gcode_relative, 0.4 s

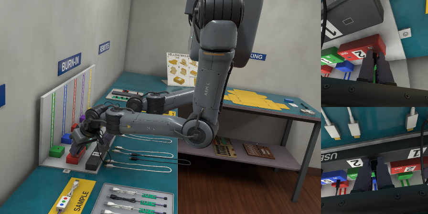R 366 -108 53, 52 0 -86, 0 100 0, 15. L 453 29 53, 43 -30 -85, 58 82 0, 11. Base. Camera 148 1078 605, 1 -95 -30, -99 -5 14

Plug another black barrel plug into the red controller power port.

T1 G91 G1 X1.9 Y0.1 Z1.3 A0.1 B-0.3 C-0.1 S0.0
T2 G91 G1 X2.1 Y-0.4 Z1.4 A-0.1 B-0.2 C0.3 S0.4
